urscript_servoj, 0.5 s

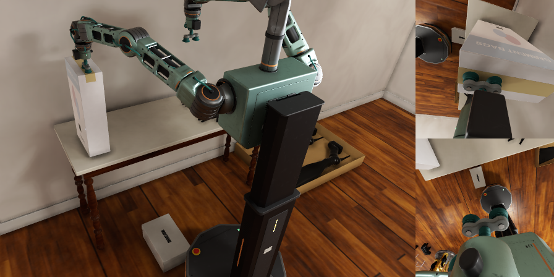R joints 149 -15 63 71 70 -67 -7, 451 89 1388, 0 0 -100, 0 -100 0, 40. L joints 115 19 -13 36 -17 -74 83, 708 481 1212, 5 0 -100, 100 0 5, 0. Torso joints 831. Camera -766 832 1942, 65 -47 -60, -54 -84 8
servoj([2.5971, -0.2537, 1.0948, 1.2327, 1.2280, -1.1770, -0.1269]) # right
rq_move(0) # right
servoj([2.0109, 0.3357, -0.2242, 0.6344, -0.2927, -1.2915, 1.4572]) # left
rq_move(255) # left
set_torso([0.831])

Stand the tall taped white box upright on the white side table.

servoj([2.5954, -0.2549, 1.0911, 1.2299, 1.2266, -1.1783, -0.1289]) # right
servoj([2.0025, 0.3336, -0.2281, 0.6520, -0.2921, -1.2575, 1.4546]) # left
rq_move(0) # left
